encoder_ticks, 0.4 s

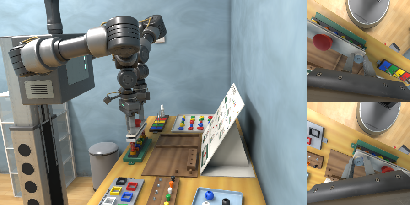R joints 101 13 -111 128 -69 -2 166, 381 -107 131, 0 0 -100, -59 81 0, 27. L joints 107 7 -118 125 -60 0 -140, 383 83 132, 0 0 -100, -28 96 0, 27. Torso joints 719. Base. Camera 687 -1191 502, -18 96 -23, 98 17 -6
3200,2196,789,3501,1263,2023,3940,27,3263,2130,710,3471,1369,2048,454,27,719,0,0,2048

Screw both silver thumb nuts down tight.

3197,2194,787,3497,1263,2021,3940,42,3262,2130,710,3469,1368,2049,458,37,719,0,0,2048
